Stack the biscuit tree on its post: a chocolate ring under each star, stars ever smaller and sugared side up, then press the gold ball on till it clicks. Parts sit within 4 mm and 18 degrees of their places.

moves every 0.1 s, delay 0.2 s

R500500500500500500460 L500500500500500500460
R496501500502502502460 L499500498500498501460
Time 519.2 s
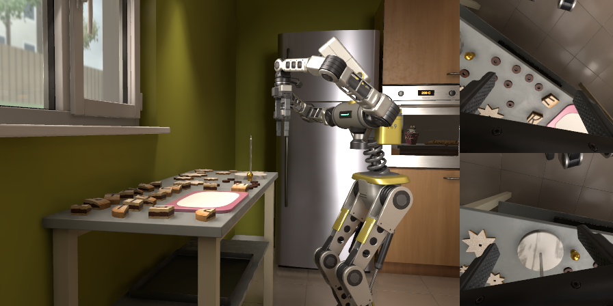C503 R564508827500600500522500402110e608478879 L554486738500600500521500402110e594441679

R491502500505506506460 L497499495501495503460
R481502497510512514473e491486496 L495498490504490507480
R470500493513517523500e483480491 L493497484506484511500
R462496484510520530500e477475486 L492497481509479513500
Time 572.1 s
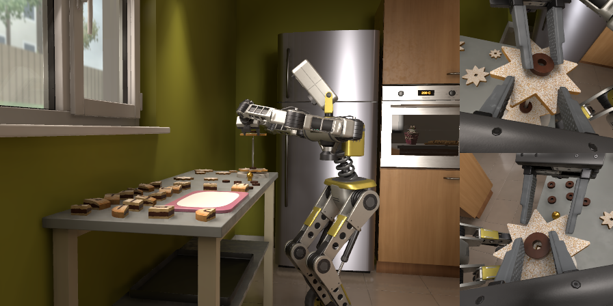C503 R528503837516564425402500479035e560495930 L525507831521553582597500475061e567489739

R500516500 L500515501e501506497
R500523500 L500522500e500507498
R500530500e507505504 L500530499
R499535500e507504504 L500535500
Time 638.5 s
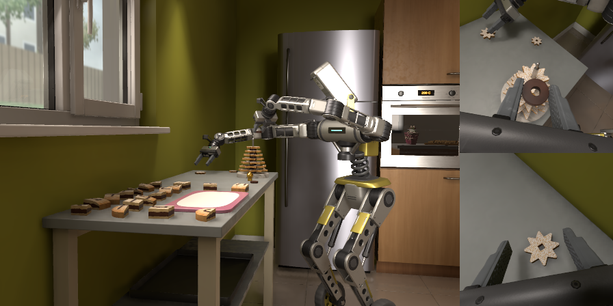C503 R456551874455564438419500559073e552504915 L532502827471564571592500538035e612477756

R499516498500500500497 L491505521
R500507499 L496508509500500501500
R500502500500500500497 L499510503
L500511500
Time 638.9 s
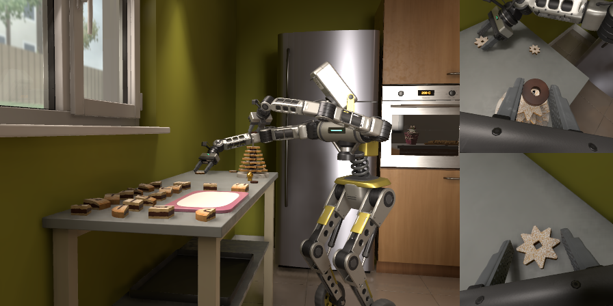C503 R454560872454564439420500560067e550508912 L527504839471564571592499538035e607479769

R500500500500500500497 L500512499
L500513500
R500500500500500500497 L499513500
L500518500
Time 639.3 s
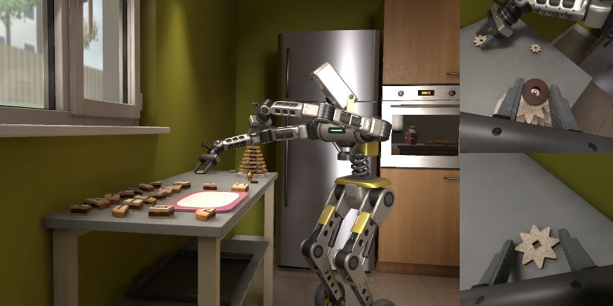C503 R454561872454564439420500560062e550509911 L527508840471564571593500538035e606481768

L500523500
L500521500
L500516499499500500512
L500509499
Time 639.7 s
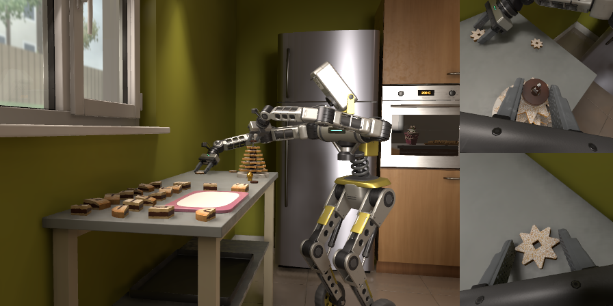C503 R454561872454564439420500560061e550509911 L526516840471564571593500538035e606485767

hold
hold
hold
hold
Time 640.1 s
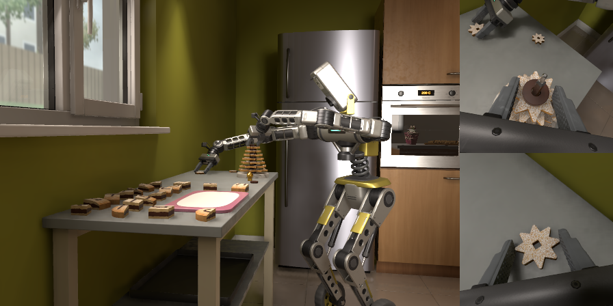C503 R454561872454564439420500560061e550509911 L526521840471565571593500538047e606487766

R501492500 L503496493
R503482499500498500500 L505493484
R510472499500494500500 L507493468500497500500
R519468497500490500500 L508498456500495500500
R526470496500486500500 L505508450500493500500
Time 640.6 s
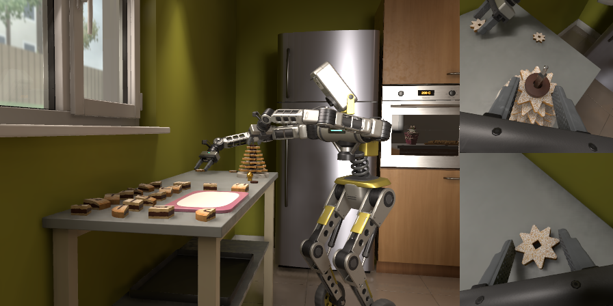C503 R455556872456564437418500558061e550507913 L528519835470564570592500538047e607486763

R531476495500482500500 L501519450500491500500e516502467
R532480495500481500500 L498526451500490499500
R533479495500481500500 L497527451500490499500
R533479495500481500500 L497528451500490500500
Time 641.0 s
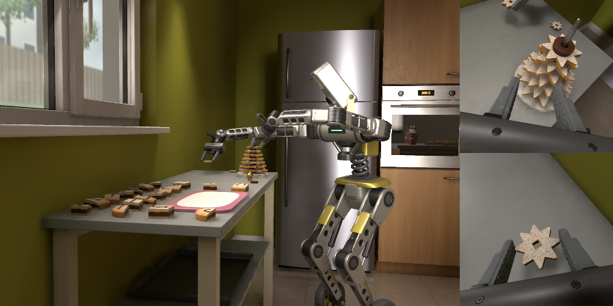C503 R467544870470564429408500538061e554502919 L529524814462564566587500549047e614486747

R533479495500481500500 L497527451500489500500
R533479496500481500500 L497527451500489500500
R533479495500482499500 L497527451500490500500
R533480495500482499500 L497527452500490500500
